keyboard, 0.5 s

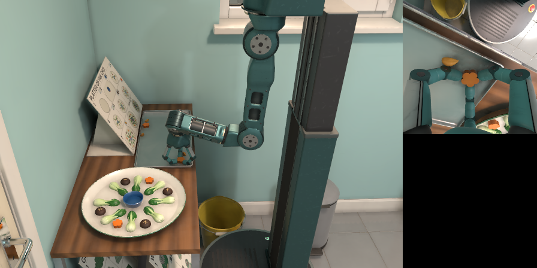R -79 934 1259, 0 100 0, -4 0 -100, 28, tips 0 -25 136, 22 13 136, -15 9 136. Base. Camera 935, 0 54 84, 100 -1 0

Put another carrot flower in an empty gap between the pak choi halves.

> a1 r9 x4 thumb 0 2 0 index -1 0 -1 middle -1 0 -1
